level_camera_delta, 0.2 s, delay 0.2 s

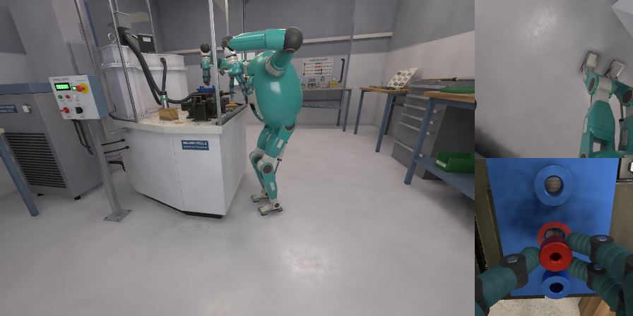R -228 8 1624, -3 100 -1, -19 -2 -98, 19, tips 0 -19 145, 12 18 147, -12 16 146. L 4 68 1083, 16 99 -3, -51 11 85, 126, tips 0 75 145, 12 -74 147, -12 -74 147. Base. Camera 1067, -2 37 93, 100 4 0

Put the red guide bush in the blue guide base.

R500503499500500500485t500507498i500492497m500497499 L500499500500500500500
